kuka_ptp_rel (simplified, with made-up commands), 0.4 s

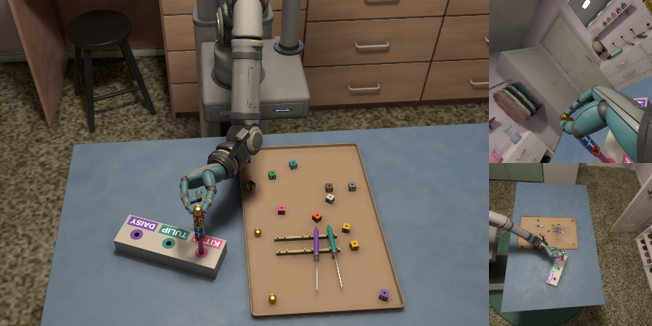R joints -4 37 -7 105 43 -56 67, 651 -117 1016, 100 1 -4, 1 -100 1, 3, tips 12 29 104, 13 52 105, 6 37 55. Torso joints 515. Base. Camera 1356 -87 1852, -70 6 -71, 8 100 0

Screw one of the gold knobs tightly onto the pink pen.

PTP_REL {A1 -2.18, A2 12.03, A3 4.29, A4 -22.24, A5 23.32, A6 -17.31, A7 -18.08}
GRIP(0.0)
SET_middle({middle_x 0.0, middle_y 1.0, middle_z -0.5})
